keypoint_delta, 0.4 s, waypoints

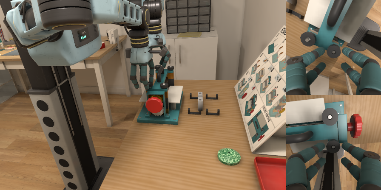R -28 313 698, 0 100 0, -33 0 -94, 33, tips 18 -25 131, 19 25 131, -19 24 131, -19 -25 131. L 28 312 874, 0 100 0, -98 0 -20, 34, tips 19 25 131, 19 -25 131, -19 -25 131, -19 25 131. Base. Camera 1257, -5 46 89, 99 10 0

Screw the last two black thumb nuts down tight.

R504500482449499483554499516t500499500i500500500m500501501r500499500 L487500487539500454460500545i500500500m500501500r500500500 B500500500
